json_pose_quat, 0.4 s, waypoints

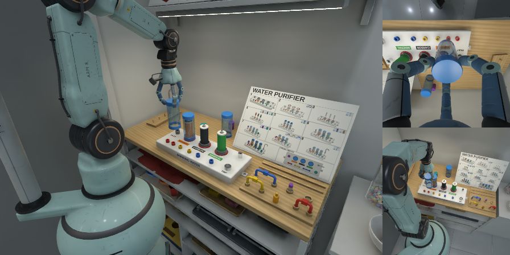R 259 -237 255, 2 0 -100, 98 19 2, 51, tips 0 -32 146, 30 17 146, -30 17 146. Base. Camera -599 -226 591, 87 -9 -48, -13 -99 -5
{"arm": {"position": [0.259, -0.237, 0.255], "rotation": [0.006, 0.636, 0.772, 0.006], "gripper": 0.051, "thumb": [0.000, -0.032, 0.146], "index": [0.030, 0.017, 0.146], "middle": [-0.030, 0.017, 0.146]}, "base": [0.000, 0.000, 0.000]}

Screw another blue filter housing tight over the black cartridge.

{"arm": {"position": [0.227, -0.350, 0.278], "rotation": [0.003, 0.636, 0.772, 0.000], "gripper": 0.036, "thumb": [0.000, -0.011, 0.138], "index": [0.003, 0.002, 0.134], "middle": [-0.003, 0.002, 0.134]}}
